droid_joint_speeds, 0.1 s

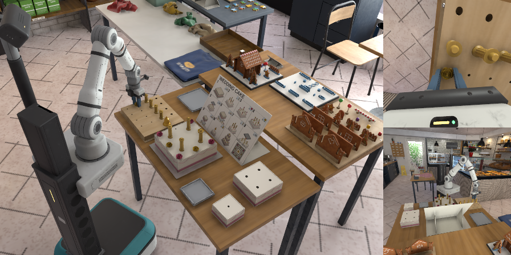R joints -14 34 117 -1 29 22, 518 113 44, 1 0 -100, -14 -99 0, 30. Torso joints 495. Base. Camera -712 -1073 1330, 63 41 -66, 55 -84 1

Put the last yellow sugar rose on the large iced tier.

[0.00, 0.00, 0.00, 0.00, 0.00, 0.00, 0.80, 0.000, 0.000, 0.000, 0.00]
